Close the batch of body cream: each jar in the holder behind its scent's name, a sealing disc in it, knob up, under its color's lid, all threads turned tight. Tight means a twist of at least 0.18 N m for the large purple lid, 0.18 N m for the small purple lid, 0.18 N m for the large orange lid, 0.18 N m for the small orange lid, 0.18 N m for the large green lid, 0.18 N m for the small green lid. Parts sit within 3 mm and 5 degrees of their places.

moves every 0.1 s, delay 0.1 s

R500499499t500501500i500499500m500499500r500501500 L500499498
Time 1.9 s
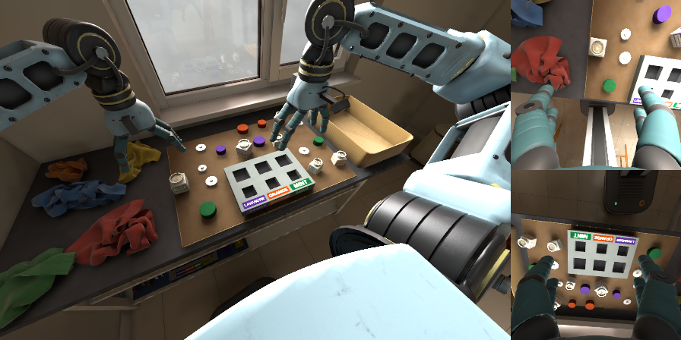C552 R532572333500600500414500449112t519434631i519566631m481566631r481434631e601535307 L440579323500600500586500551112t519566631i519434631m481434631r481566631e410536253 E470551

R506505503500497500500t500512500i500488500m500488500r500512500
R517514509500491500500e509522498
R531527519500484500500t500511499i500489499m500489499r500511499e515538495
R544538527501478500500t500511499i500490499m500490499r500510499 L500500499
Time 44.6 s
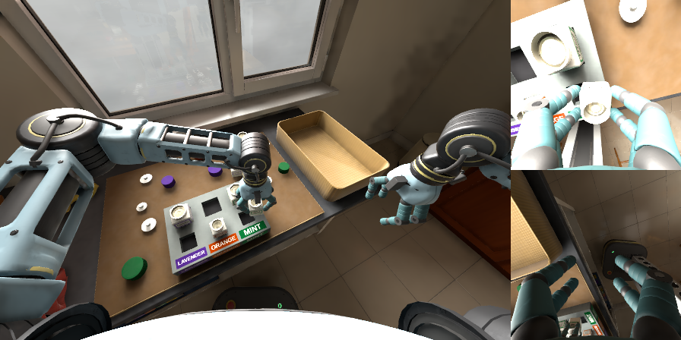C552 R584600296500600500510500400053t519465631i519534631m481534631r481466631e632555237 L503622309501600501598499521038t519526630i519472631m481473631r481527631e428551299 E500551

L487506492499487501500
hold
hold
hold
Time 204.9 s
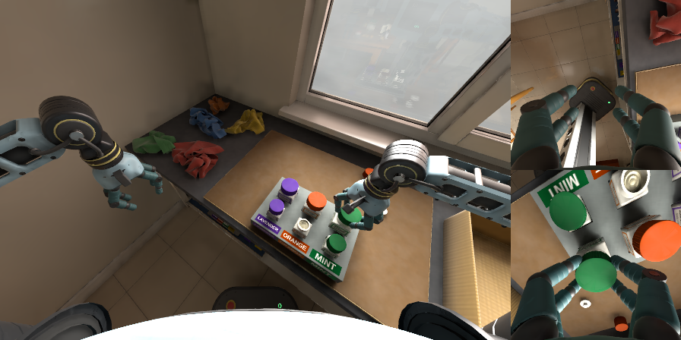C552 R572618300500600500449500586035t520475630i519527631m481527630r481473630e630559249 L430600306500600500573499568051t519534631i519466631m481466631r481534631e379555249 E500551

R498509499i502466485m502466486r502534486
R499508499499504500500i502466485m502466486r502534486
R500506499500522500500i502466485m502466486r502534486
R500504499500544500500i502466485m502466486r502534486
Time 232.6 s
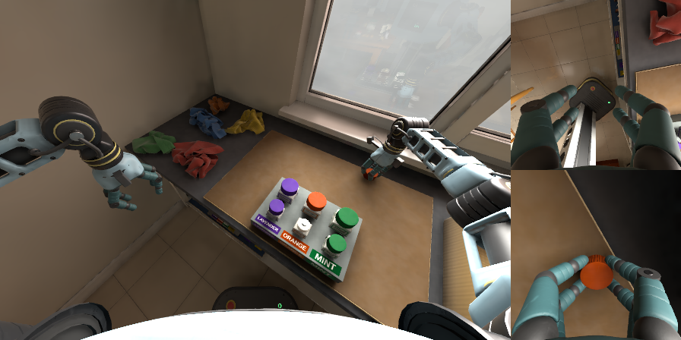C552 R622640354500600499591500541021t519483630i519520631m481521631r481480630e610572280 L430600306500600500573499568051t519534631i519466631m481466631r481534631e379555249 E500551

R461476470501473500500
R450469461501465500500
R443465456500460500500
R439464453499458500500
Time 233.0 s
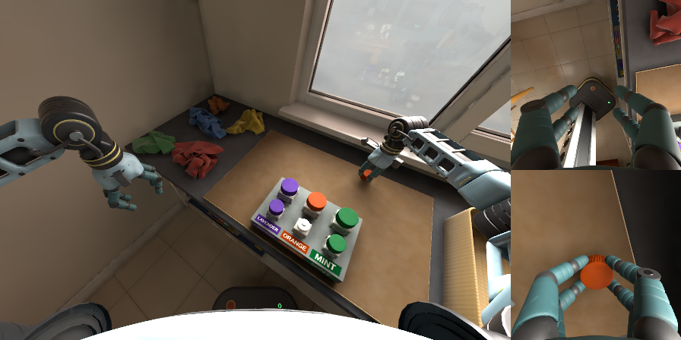C552 R613634348501600501580499560021t519483630i519520631m481521631r481480630e618570271 L430600305500600500573500568051t519534631i519466631m481466631r481534631e379555249 E500551

R438464453499457501500
R437465453499456501500
R437466452499456501500
R436467452498456500500
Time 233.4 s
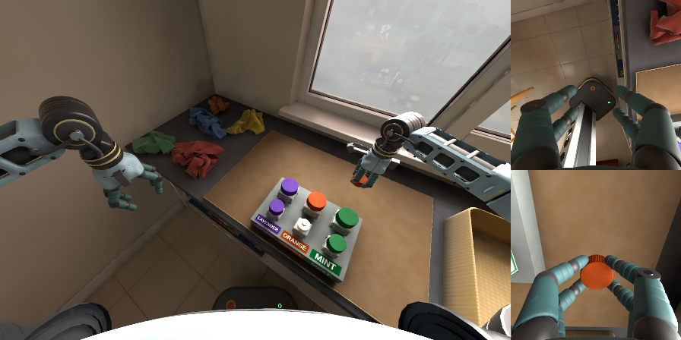C552 R594624334501600502546498589021t519483630i519520631m481521631r481480630e624566263 L430600306500600500573500568051t519534631i519466631m481466631r481534631e379555249 E500551

R436469451498456500500
R436471452499456500500e497494508
R435474451499456500500
R434478450499456500500
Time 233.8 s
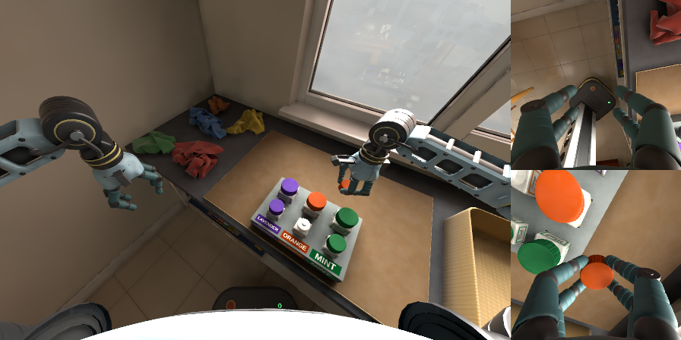C552 R575614320501600501502499600021t519483630i519520631m481521631r481480630e625564262 L430600306500600500573500568051t519534631i519466631m481466631r481534631e379555249 E500551

R433485449499456500500
R435494450499456500500
R441509455499456500500
R450522462499458501500
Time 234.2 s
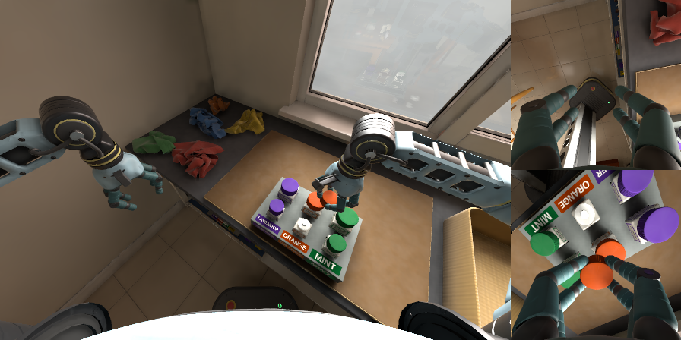C552 R555609305501600501457499590021t519483630i519520631m481521631r481480630e621565269 L430600306500600500573500568051t519534631i519466631m481466631r481534631e379555249 E500551

R465532473499463501500
R478534483499470501500
R489525491499481501500
R496515495
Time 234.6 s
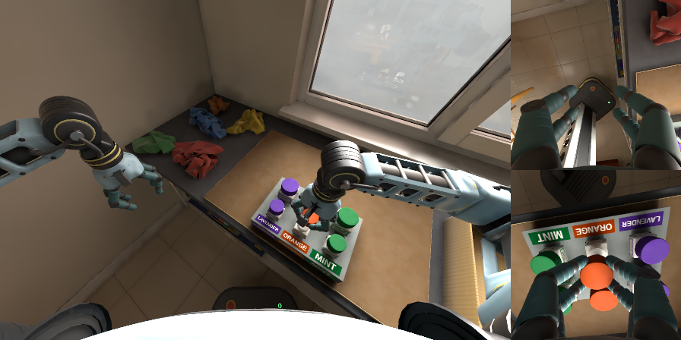C552 R542615296501600501427500568021t519483630i519520631m481521631r481480630e615571276 L430600306500600500573499568051t519534631i519466631m481466631r481534631e379555249 E500551

R499506498500496500500
hold
hold
Rt499513495i501477490m501476490r501523490
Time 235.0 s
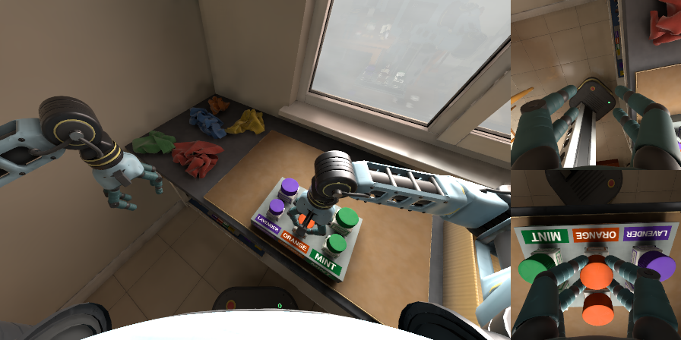C552 R541620295500600500419500559021t519483630i519520631m481521631r481480630e614572276 L430600306500600500573499568051t519534631i519466631m481466631r481534631e379555249 E500551

hold
hold
R501499499
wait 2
R501501499
R501505500500500501500
R501508500
R501508500i501477490m501476489r501523490
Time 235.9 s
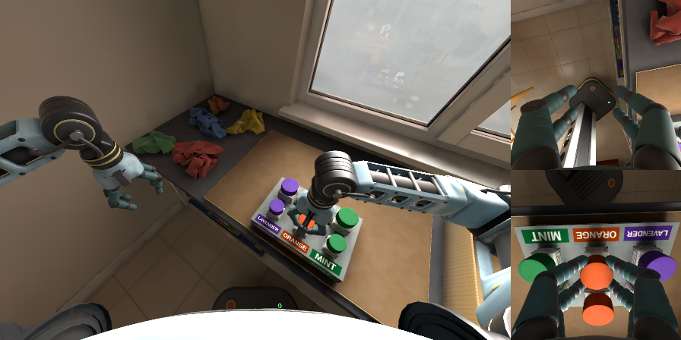C552 R541621295500600500419500559021t519483630i519520631m481521631r481480630e614572276 L430600306500600500573499568051t519534631i519466631m481466631r481534631e379555249 E500551

R500506499500512500500i501477490m501476489r501523490
R500504499500533500500t499513496i501477491m501476490r501523491
R500503499500553500500t499511497i501481493m501480493r501519493
R501503499500566501500t499512496i501479491m501478491r501521491
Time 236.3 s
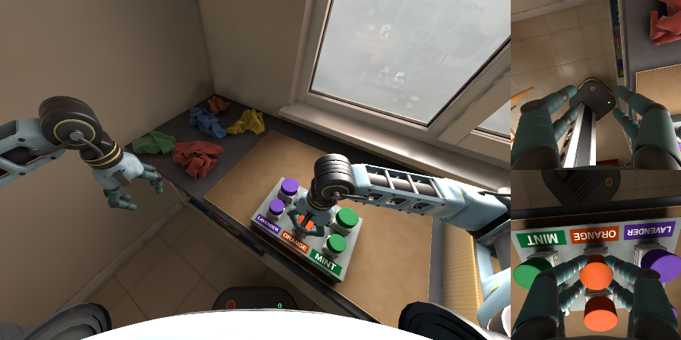C552 R541623295500600500425500567021t519483630i519519630m481520630r481480630e614573275 L430600306500600500573499568051t519534631i519466631m481466631r481534631e379555249 E500551

R501502499500572501500t499513495i501478490m501477490r501522490
R501501499499575501500i502477490m501477490r502522490
R501501498499575500500i502477490m502477490r502522491
R501501498499576500500i502477490m502477490r502522491
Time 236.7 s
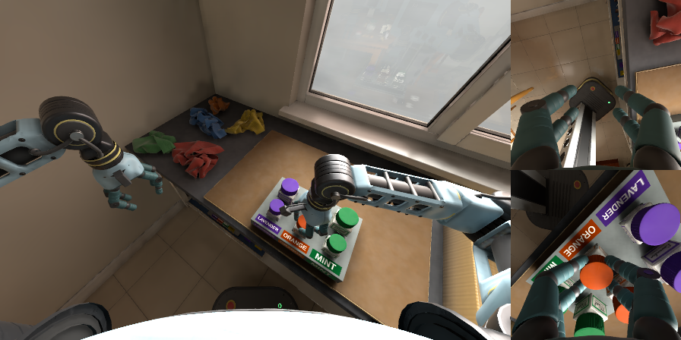C552 R541623295500600500477500597021t520483630i519519630m481520630r481481630e614575275 L430600306500600500573499568051t519534631i519466631m481466631r481534631e379555249 E500551

R501501498500575500500i502477490m502477490r502522491
R501501498500576500500i502477490m502477490r502522491
R501501498500575500500i502477490m502477490r502522491
R501501498499576500500i502477490m502477490r502522491
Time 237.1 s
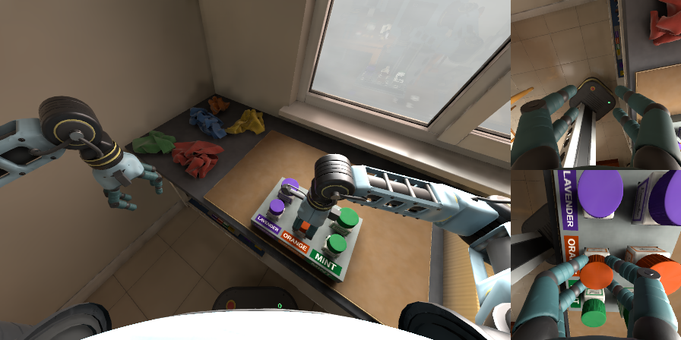C552 R541623295499600500561500579021t520483630i519519630m481520630r481480630e614578274 L430600306500600500573499568051t519534631i519466631m481466631r481534631e379555249 E500551

R501501498499575500500i502477490m502477490r502522491
R501501498499576500500i502477490m502477490r502522491
R501501498500575500500i502477491m502477491r502522491
R501501498500576500500i502477491m502477491r502522491
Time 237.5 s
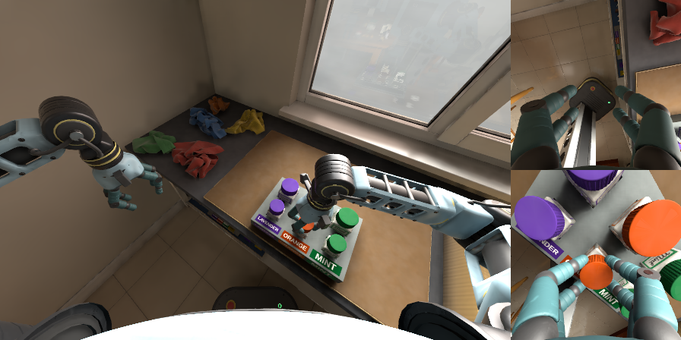C552 R541623295499600500599501512021t520483630i519519630m481520630r481480630e613580273 L430600306500600500573499568051t519534631i519466631m481466631r481534631e379555249 E500551

R501501498499575500500t498513495i502477490m502477490r502522490
R501501498499576500500i502478490m502477490r502522490
R501501498499575500500i502478490m502477490r502522490
R500501499499575500500i502478491m502477491r502522491
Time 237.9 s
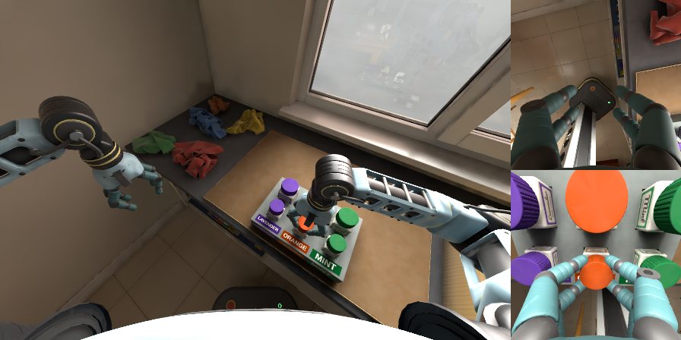C552 R541623295499600500584501446021t519482630i519519630m481520630r481480630e612583272 L430600306500600500573499568051t519534631i519466631m481466631r481534631e379555249 E500551

R500501498499575500500i502478491m502477491r502522491
R500501499499575500500i502478491m502477491r502522491
R501501499499575500500i502478491m502477491r502522491
R501501499499575500500i502478490m502477490r502522490
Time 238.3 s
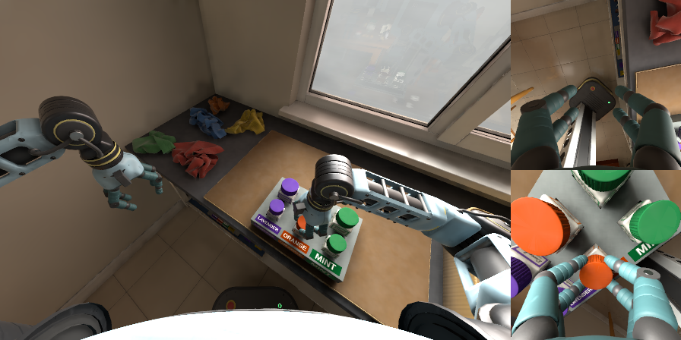C552 R541623295499600500510500401021t519482630i519519630m481520630r481480630e611587271 L430600306500600500573499568051t519534631i519466631m481466631r481534631e379555249 E500551

R500501499500575500500i502478490m502477490r502522490
R500501499500575500500i502478491m502477490r502522491
R500501499500575500500i502478491m502477490r502522491
R501501499499575500500i502478491m502477490r502522491
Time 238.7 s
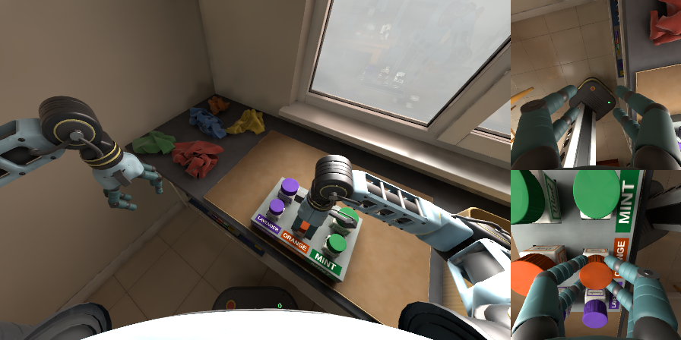C552 R541623295499600500436500423021t519482630i519519630m481520630r481480630e609591269 L430600306500600500573499568051t519534631i519466631m481466631r481534631e379555249 E500551

R501501499499563500500i503478491m502477490r502522491
R501501499499542500500i503478491m503477490r503522491
R501501499500522500500i503478491m503477490r503522491
Ri503478491m503477490r503522491
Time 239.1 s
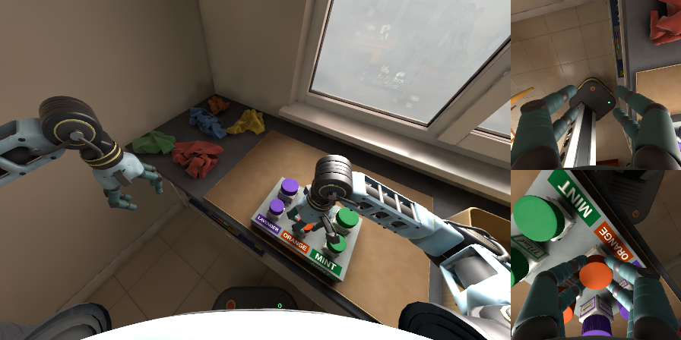C552 R541624295500600500402500482021t519482630i519519630m481520630r481480630e607595268 L430600306500600500573499568051t519534631i519466631m481466631r481534631e379555249 E500551

Ri503478491m503477490r503522491
Ri503478491m503477490r503522491
Ri503478491m503477490r503522491
R501500499t499507498i501488496m501488496r501512496
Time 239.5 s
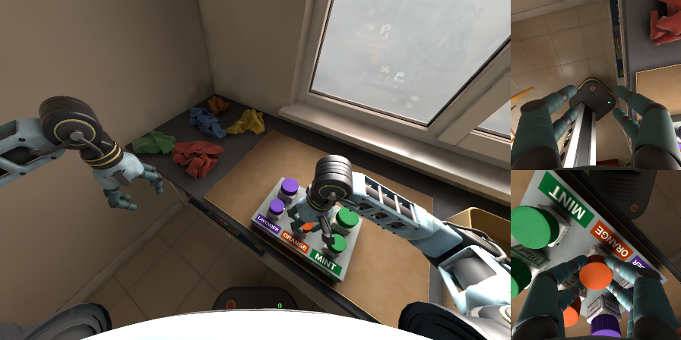C552 R541624295500600500401500490021t519482630i519519630m481520630r481480630e607595267 L430600306500600500573499568051t519534631i519466631m481466631r481534631e379555249 E500551

R501499499t500501500i500499500m500501500r500499500e502496502
R500499499500488500500t500498500i500502500m500502500r500498500e508484507
R500499499500467500500t500496500i500504500m500504500r500496500e516467514
R501500499500448500500t499493500i500505500m500505500r500495500e517463514
R501500499500435500500t499492500i500505500m500506500r500494500
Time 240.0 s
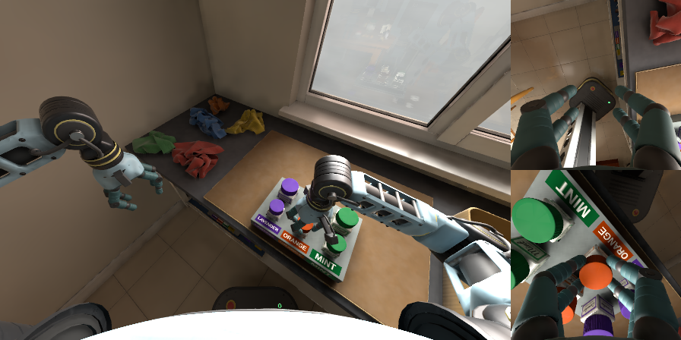C552 R541624295500600500404500473028t519479631i519523631m481524630r481476630e609592269 L430600306500600500573499568051t519534631i519466631m481466631r481534631e379555249 E500551

R501500499500431500500t499495500r500497500
R501499499500429500500m500501500
R501499500500428500500
R501499499500428500500
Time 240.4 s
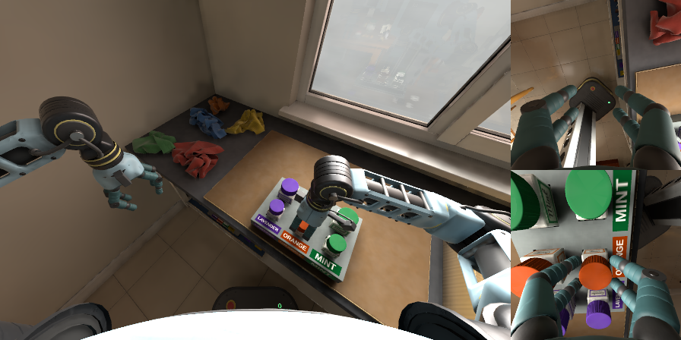C552 R541624295500600500438500421038t518473631i519527631m481528631r481472630e612584272 L430600306500600500573499568051t519534631i519466631m481466631r481534631e379555249 E500551

R500500499500428501500
R500500499500428501500r500501500
R501500499501428500500
R501500499501427500500
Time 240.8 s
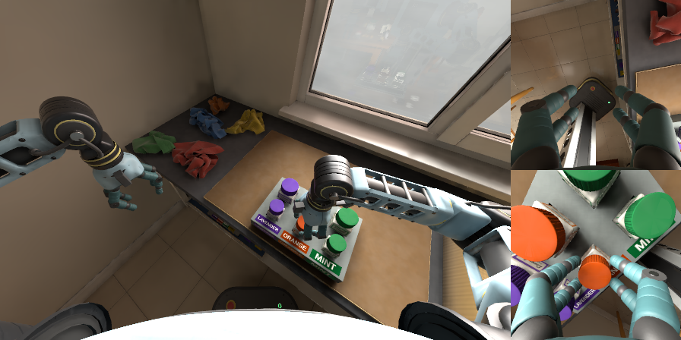C552 R541624295500600499519500402038t518473631i519527631m481528631r481473630e613581273 L430600306500600500573499568051t519534631i519466631m481466631r481534631e379555249 E500551

R501499499501427500500
R500499499500427500500
R500499500500428500500
R500500500500428500500
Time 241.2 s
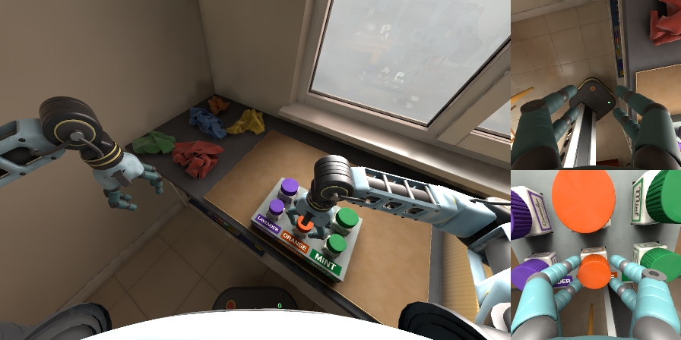C552 R541624295500600500582500443038t518473631i519527631m481528631r481473630e614578274 L430600306500600500573499568051t519534631i519466631m481466631r481534631e379555249 E500551

R501500500500428500500
R501500499500428500500
R501499499501428501500
R500499499500428501500
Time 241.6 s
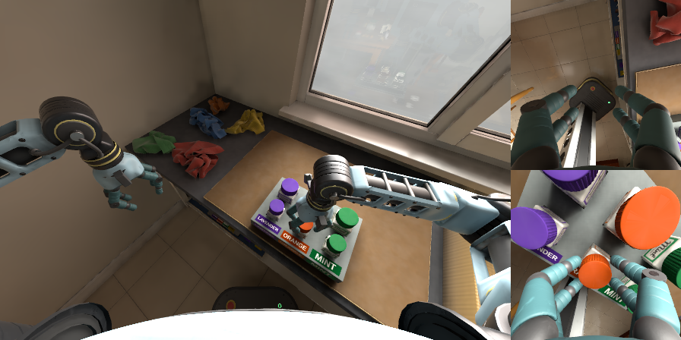C552 R541624295500600500600500506038t518473631i519527631m481528631r481473630e614576274 L430600306500600500573499568051t519534631i519466631m481466631r481534631e379555249 E500551

R500500499500439501500
R500500499500459500500
hold
hold
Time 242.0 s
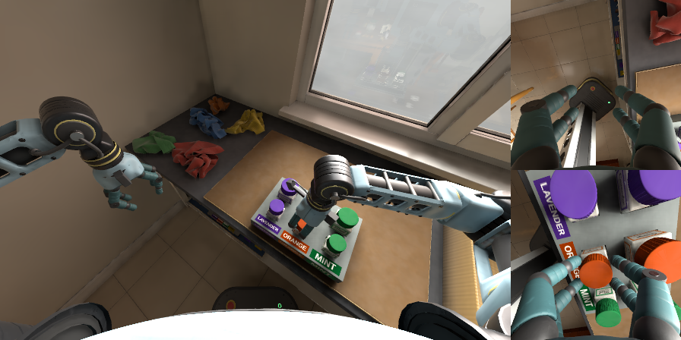C552 R541624295500600500572501569038t518473631i519527631m481528631r481473630e614575275 L430600306500600500573499568051t519534631i519466631m481466631r481534631e379555249 E500551

hold
hold
hold
R501499499500501500500t500504500i500495500m500496500r500504500
R501499499500503500500
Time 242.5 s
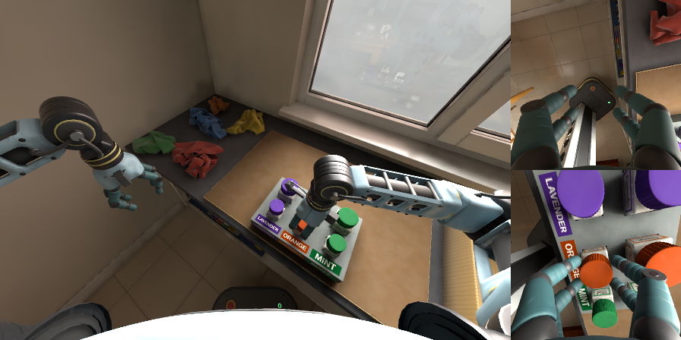C552 R541624295500600500569500572038t518473631i519527631m481528631r481473630e614575275 L430600306500600500573499568051t519534631i519466631m481466631r481534631e379555249 E500551

R501499499500507500500t500504500
R501500499500512500500t500501500i500495500m500496500r500503500
R500501499500524500500t500499500i500501500r500503501
R500501499500541500500i500501500m500496501r500503501
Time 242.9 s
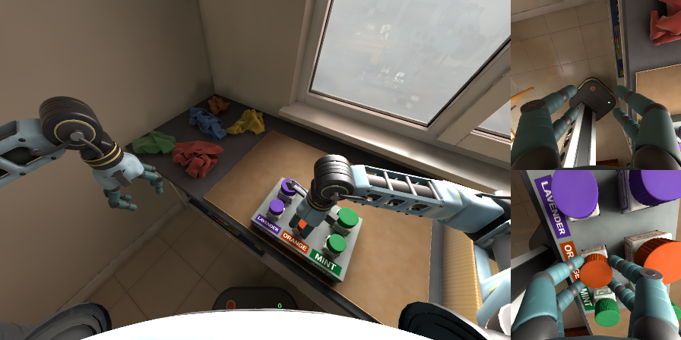C552 R541623295500600500573500568031t518476631i519523631m481524630r481477630e614575275 L430600306500600500573499568051t519534631i519466631m481466631r481534631e379555249 E500551

R500502499500556500500m500496501r500499501
R501502499500566500500i500499500m500501500r500501500
R501501499500570500500t500509498i500486496m500488496r500513496
R501501499500572500500t500518494i500473489m500476489r500526489
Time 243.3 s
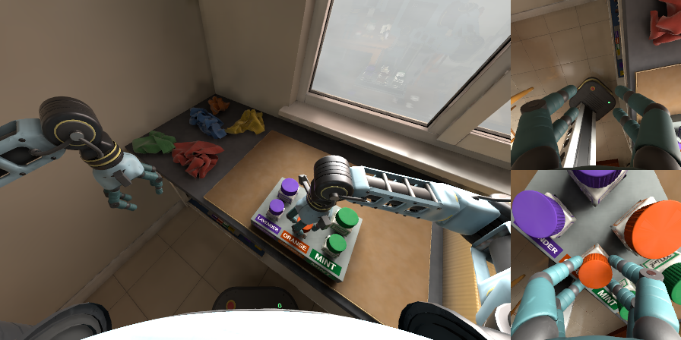C552 R541624295499600500599501516032t518475631i519523631m481521631r481479631e614576274 L430600306500600500573499568051t519534631i519466631m481466631r481534631e379555249 E500551

R500501499500572500500t500524491i500466483m500468483r500533483
R500501499500572500500t500522491m500471485
R501502499500572500500r500530484
R501501499500572500500i500467483
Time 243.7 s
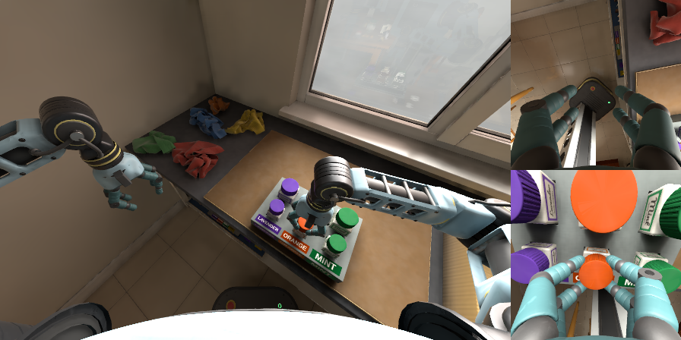C552 R541624295499600500582501443026t519479630i519521630m481517630r481483630e614579273 L430600306500600500573499568051t519534631i519466631m481466631r481534631e379555249 E500551

R501501499500572500500
R501501499499572500500
R502501499499572500500
R502501499499572500500
